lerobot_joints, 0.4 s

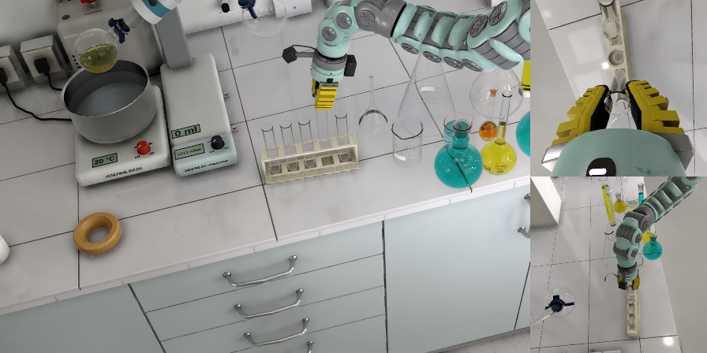R joints 68 13 19 15 39 -31 -35, 269 -455 213, 16 -19 -97, -77 -64 0, 18. Torso joints 911. Camera 1200 199 1214, -50 -47 -73, -55 82 -15
{"j1.pos": 67.8, "j2.pos": 12.9, "j3.pos": 19.5, "j4.pos": 15.3, "j5.pos": 38.9, "j6.pos": -31.0, "j7.pos": -34.6, "grip.pos": 21, "t1.pos": 910.8}

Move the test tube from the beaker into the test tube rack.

{"j1.pos": 64.8, "j2.pos": 14.1, "j3.pos": 18.5, "j4.pos": 11.8, "j5.pos": 34.4, "j6.pos": -28.5, "j7.pos": -38.9, "grip.pos": 5, "t1.pos": 910.8}
